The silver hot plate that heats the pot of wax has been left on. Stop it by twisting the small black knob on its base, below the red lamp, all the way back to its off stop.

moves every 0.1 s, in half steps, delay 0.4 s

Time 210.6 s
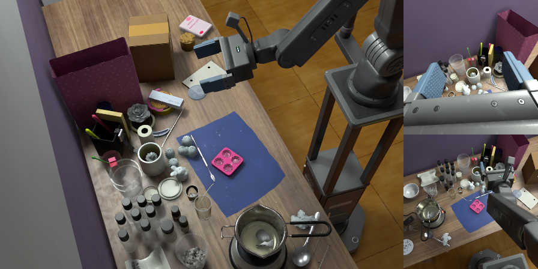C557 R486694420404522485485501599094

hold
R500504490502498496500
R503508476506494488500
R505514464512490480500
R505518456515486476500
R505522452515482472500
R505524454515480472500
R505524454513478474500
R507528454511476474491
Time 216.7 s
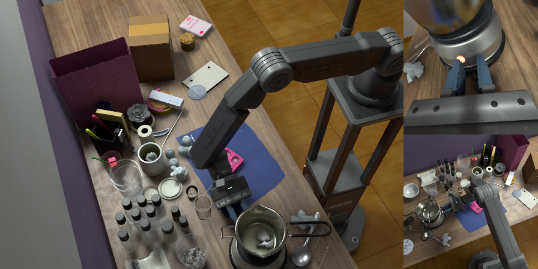C557 R512773357539531413408511463022

R504500500485500536500
R504502502485500534500
R504502502485500534500
R502502500489500528510
R502500500494500514506
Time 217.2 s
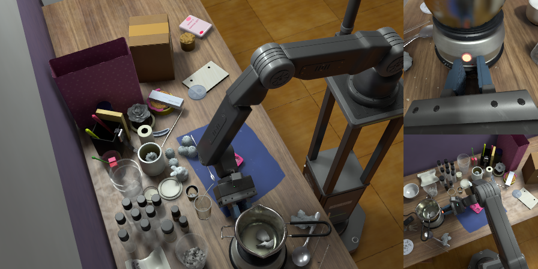C557 R513773358531532410409484463022

hold
R500500500500500500500
hold
R500500500
hold
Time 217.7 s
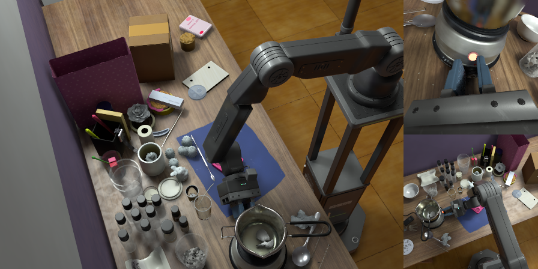C557 R514773358524529407416458466022

hold
R498500498506500486500
R496500498511498472500
R496498498513498466500
R496498498515500466500
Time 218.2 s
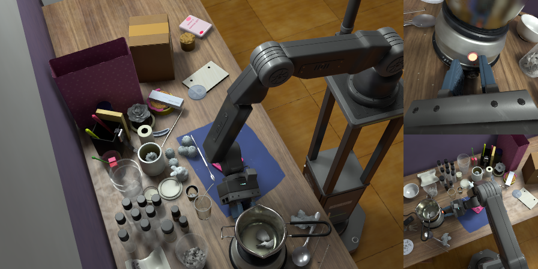C557 R514773358524529407416458466028

R496500498515500466500
R494500498513500466500
R496500498513500466500
R496500498513500468500
R498500500508500480500
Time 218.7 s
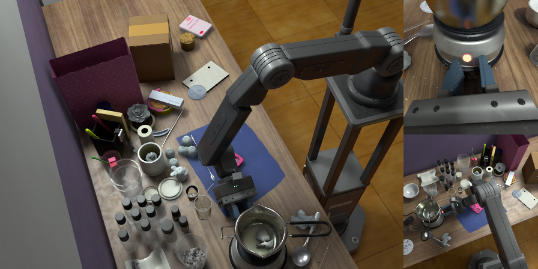C557 R513773358532531411409485462028

R500500500
hold
R500500500500500500486
hold
hold
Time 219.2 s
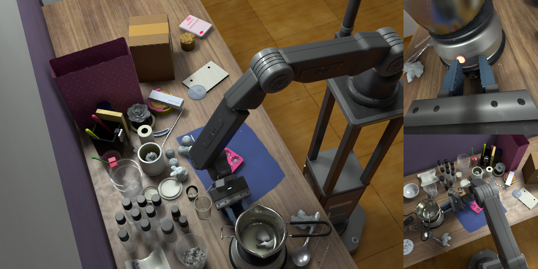C557 R512773357540531414408512462028

hold
hold
hold
R500500500500500502500
R502500500494500514500
